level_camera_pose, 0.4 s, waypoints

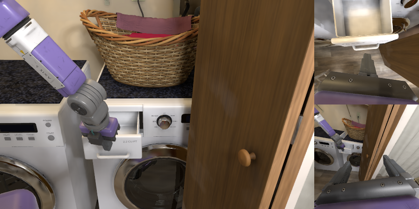R 156 127 101, 0 27 96, 93 -35 10, 94. L -144 482 620, 8 92 38, 97 1 -22, 0. Camera 1311, 1 48 88, 100 -1 0
R539532275500527596593465510094 L464621405508592538597501478000

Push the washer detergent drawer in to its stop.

L464628410502590543599504489000
